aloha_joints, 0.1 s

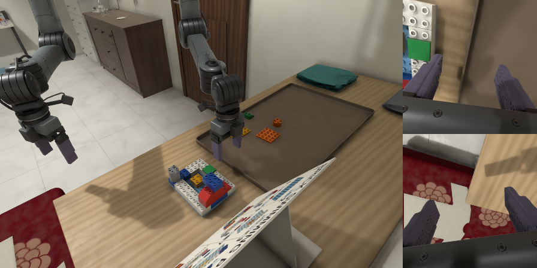R joints 9 -2 -6 87 -8 -97 45, 483 -179 139, 0 0 -100, 50 87 -1, 94. L joints 9 0 7 77 13 -85 15, 474 311 66, 0 0 -100, -57 82 0, 75. Torso joints 582. Base. Camera 1018 210 560, -79 3 -61, 10 99 -7
[0.155, 0.001, 0.125, 1.338, 0.228, -1.492, 0.262, 0.80, 0.164, -0.034, -0.111, 1.524, -0.141, -1.698, 0.779, 1.00, 0.582, 0.000, 0.000, 0.000]

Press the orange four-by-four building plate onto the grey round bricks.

[0.081, 0.009, 0.265, 1.418, 0.180, -1.501, 0.181, 0.81, 0.164, -0.033, -0.113, 1.524, -0.141, -1.697, 0.780, 1.00, 0.582, 0.000, 0.000, 0.000]
